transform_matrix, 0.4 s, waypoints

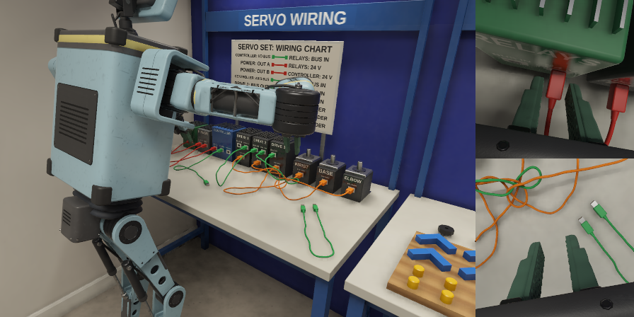R 397 -401 221, 31 5 -95, 14 -99 -1, 25. L 575 347 63, 49 0 -87, 0 -100 0, 25. Base. Camera -538 -928 566, 72 60 -34, 64 -77 2
right matrix: 0.940 0.138 0.311 0.397 0.129 -0.990 0.050 -0.401 0.315 -0.007 -0.949 0.221; gripper: 0.025
left matrix: 0.870 0.001 0.493 0.575 0.003 -1.000 -0.003 0.347 0.493 0.004 -0.870 0.063; gripper: 0.025
base: 0.000 0.000 0.000

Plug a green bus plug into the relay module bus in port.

left matrix: 0.869 -0.017 0.495 0.533 -0.013 -1.000 -0.010 0.341 0.495 0.003 -0.869 0.120; gripper: 0.034
